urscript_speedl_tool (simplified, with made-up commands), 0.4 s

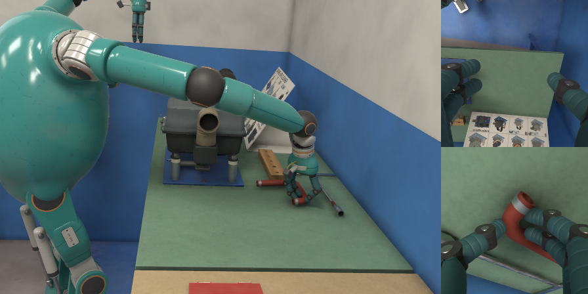R 277 546 1220, 15 97 19, -76 -1 65, 17, tips 0 -16 145, 12 18 146, -12 18 146. L -302 195 1830, 0 100 0, -9 0 100, 72, tips 0 45 146, 12 -44 147, -12 -44 147. Base. Camera 572, 2 32 95, 100 -7 0

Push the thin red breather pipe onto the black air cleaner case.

right: speedl(in_tool([0.002, 0.002, 0.006, 0.00, 0.00, 0.00]), a=5)
right: rq_move(251)
right: set_thumb([0.000, -0.021, 0.017])
right: set_index([0.000, 0.016, 0.010])
right: set_middle([0.000, 0.019, 0.014])
left: speedl(in_tool([0.000, 0.000, 0.000, 0.00, 0.00, 0.00]), a=5)
left: rq_move(110)
left: set_thumb([0.000, 0.000, 0.000])
left: set_index([0.000, 0.000, 0.000])
left: set_middle([0.000, 0.000, 0.000])
set_base([0.000, 0.000, 0.000])
